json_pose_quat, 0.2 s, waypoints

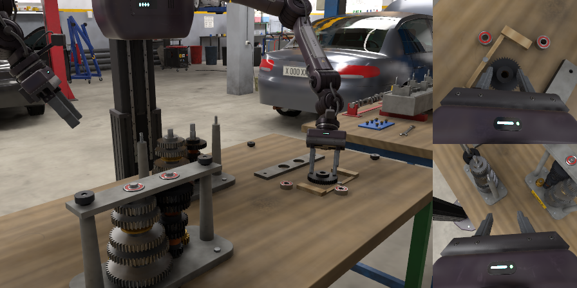R 405 -329 246, 18 54 -82, 95 -31 0, 53. L 529 320 28, 36 -43 -83, -76 -65 0, 54. Base. Camera 1292 -513 439, -82 50 -29, 53 85 -1
{"right": {"position": [0.405, -0.329, 0.246], "rotation": [0.173, -0.772, -0.562, -0.242], "gripper": 0.053}, "left": {"position": [0.529, 0.320, 0.028], "rotation": [0.125, 0.867, -0.402, 0.267], "gripper": 0.054}, "base": [0.000, 0.000, 0.000]}

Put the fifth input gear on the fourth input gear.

{"left": {"position": [0.529, 0.320, 0.027], "rotation": [0.126, 0.866, -0.404, 0.266]}}
